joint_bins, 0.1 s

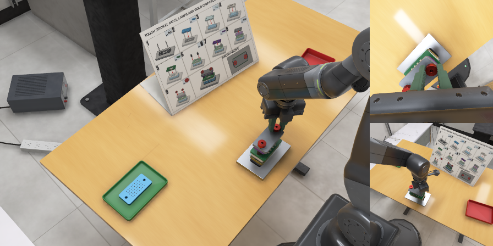R joints 14 26 108 0 45 -154, 401 -152 897, 0 0 -100, -64 -77 0, 22. Torso joints 421. Base. Camera 133 565 1863, 40 -45 -80, -75 -66 0

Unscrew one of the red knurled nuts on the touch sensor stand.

128 128 128 128 128 128 87 128 128 128 128
